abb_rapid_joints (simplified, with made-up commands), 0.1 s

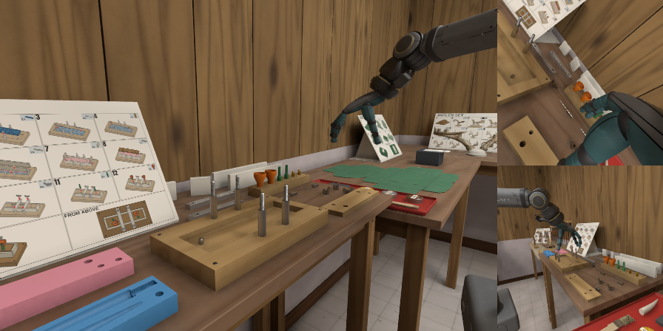R joints 24 -12 -9 106 21 55 -41, 406 -154 172, 0 0 -100, 100 0 0, 81, tips 13 -10 103, 18 89 104, 3 90 105. Torso joints 416. Base. Camera 254 557 238, 53 -83 -18, -84 -53 -1
MoveAbsJ [24.1,-11.8,-9.0,106.1,21.4,55.4,-40.8], v10, fine, tool0;
g_MoveTo 80.6;
Set_thumb [12.6,-10.3,103.3];
Set_index [17.8,89.0,104.3];
Set_middle [3.4,89.6,105.3];
Set_torso [416.0];
Set_base [0.0,0.0,0.0];

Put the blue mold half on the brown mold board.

Set_base [44.8,34.5,-3.4];
